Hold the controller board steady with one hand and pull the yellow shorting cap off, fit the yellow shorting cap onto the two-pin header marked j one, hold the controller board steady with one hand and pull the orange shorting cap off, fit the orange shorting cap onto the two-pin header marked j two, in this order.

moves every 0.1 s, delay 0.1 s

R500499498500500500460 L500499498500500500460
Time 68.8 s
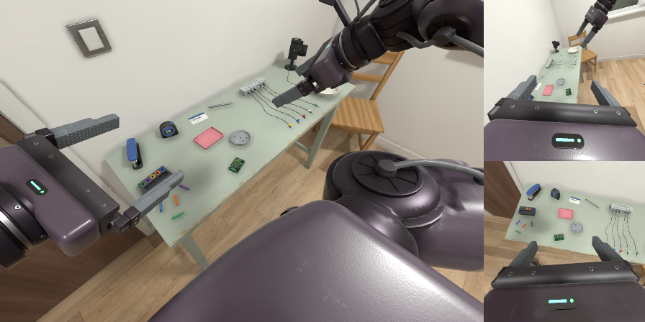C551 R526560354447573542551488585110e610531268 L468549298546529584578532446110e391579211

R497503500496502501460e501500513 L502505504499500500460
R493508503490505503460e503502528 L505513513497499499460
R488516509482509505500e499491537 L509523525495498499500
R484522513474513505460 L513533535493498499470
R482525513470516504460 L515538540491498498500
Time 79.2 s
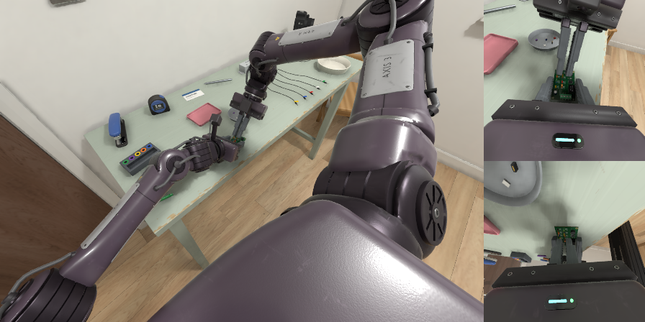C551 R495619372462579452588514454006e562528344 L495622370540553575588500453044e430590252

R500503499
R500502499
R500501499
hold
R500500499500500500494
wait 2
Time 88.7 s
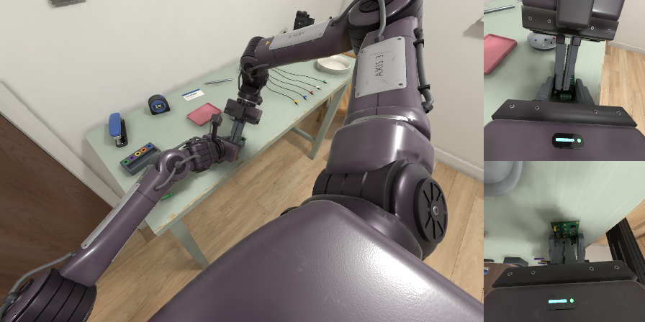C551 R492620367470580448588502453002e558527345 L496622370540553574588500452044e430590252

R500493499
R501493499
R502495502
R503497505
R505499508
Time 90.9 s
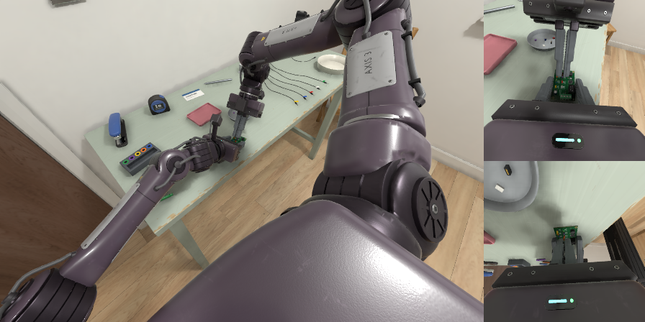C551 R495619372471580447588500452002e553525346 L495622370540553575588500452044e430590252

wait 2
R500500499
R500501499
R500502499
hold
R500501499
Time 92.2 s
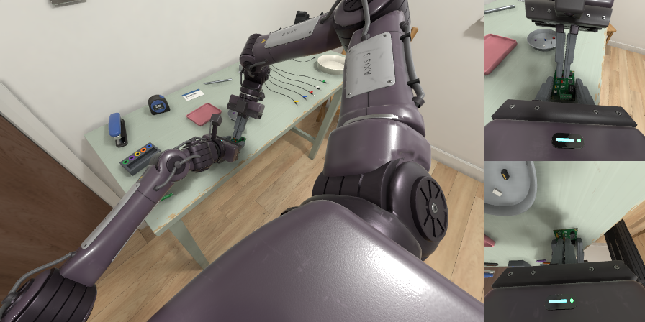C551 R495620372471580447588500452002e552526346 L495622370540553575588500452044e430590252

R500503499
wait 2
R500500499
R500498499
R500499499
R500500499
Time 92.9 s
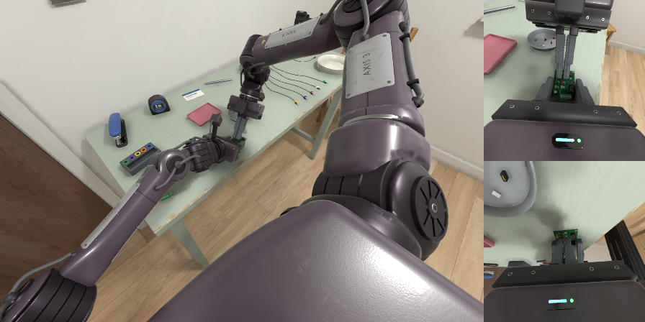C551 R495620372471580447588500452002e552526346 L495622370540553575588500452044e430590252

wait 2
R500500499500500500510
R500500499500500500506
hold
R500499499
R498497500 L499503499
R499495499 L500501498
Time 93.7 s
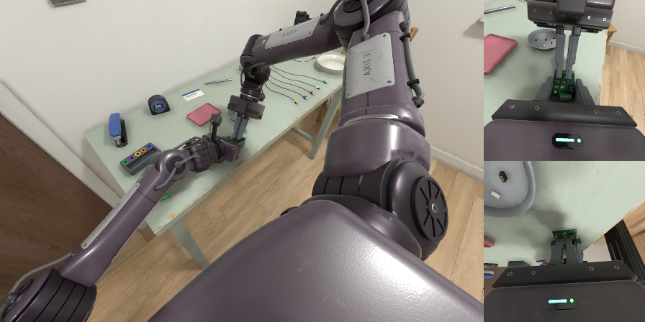C551 R495620372471580447588500452006e552526346 L495622370540553575588500453044e430590252

R499488500 L500500498499500501517
R500479500
R501472502500500500540
R503467507500500500540
R504464514500500500540
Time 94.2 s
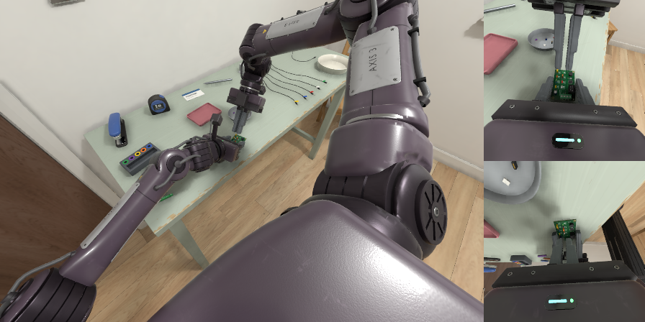C552 R495611373471580447588500452006e552520343 L495622370539554574588500453052e430590252

R505465518500500500540
R505471518500499500540 L502495497497500501500
R504479514500499500537e474496501 L500486495494501503500
R502488508 L497474492492501505500
R501495502 L494468486489500506500
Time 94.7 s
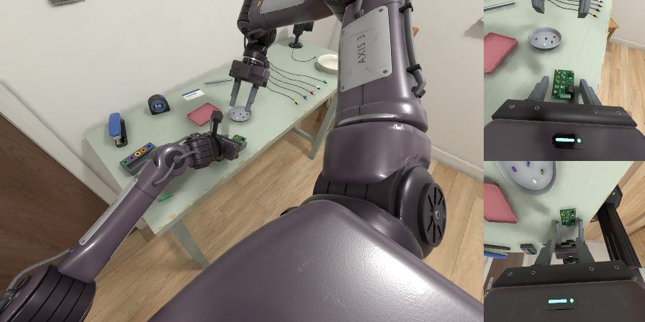C552 R498596383471580447588500452046e542514342 L495618369538560571588500453061e430585254

L492470484488500506500
L493478486491501505500e507481512
L495487490494501503500
L498494495497500502500
hold
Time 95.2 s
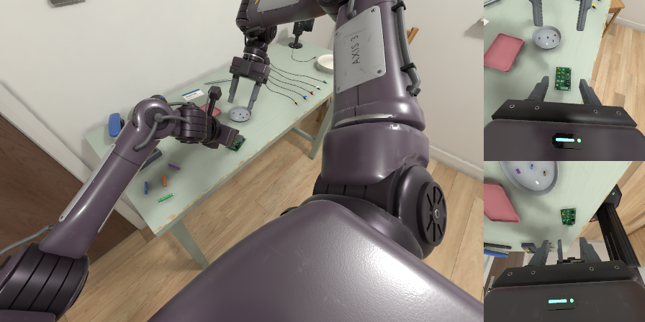C552 R498595383471580447588500453060e541514342 L492607363533572560588500452061e431578259

L500499498500500500500
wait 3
R500499498
hold
hold
R500499497
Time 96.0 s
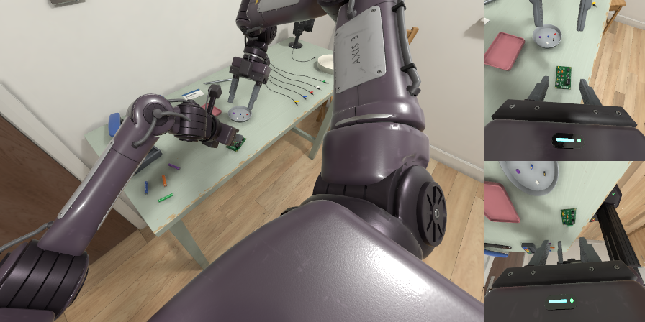C552 R498595383471580447588500453060e542514342 L491606363533573560588500452061e431577259

hold
hold
hold
hold
hold
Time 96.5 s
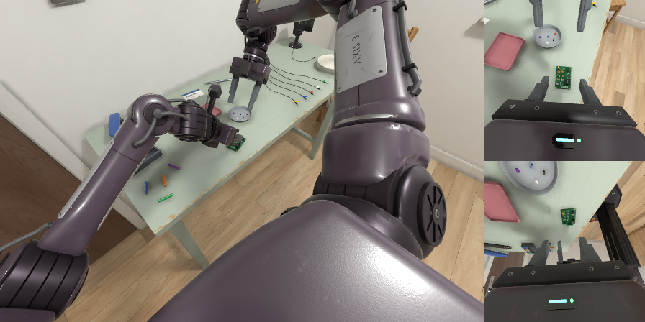C552 R498595383471580447588500453060e542514342 L492606363533573560588500452061e431577259

hold
hold
hold
hold
hold
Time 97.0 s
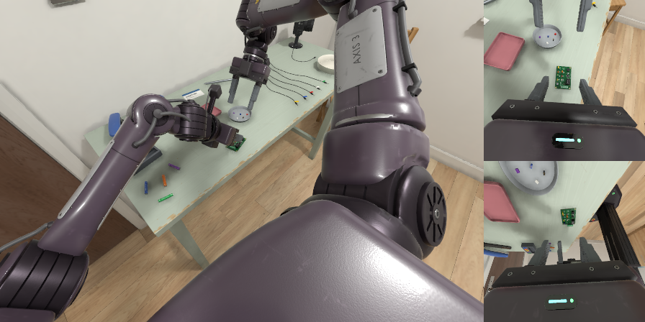C552 R498595383471580447588500453060e542514342 L492606363533573560588500452061e431577259

done
